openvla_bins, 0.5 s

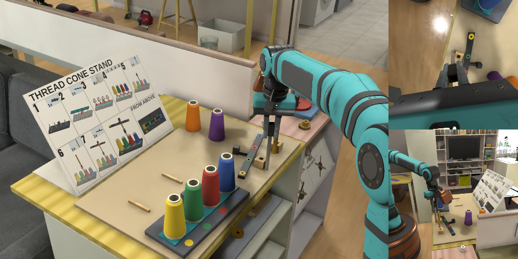R 219 12 1256, -1 85 53, -100 -5 7, 17. Camera 820, 0 -85 -53

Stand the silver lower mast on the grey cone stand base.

118 89 100 128 128 128 1
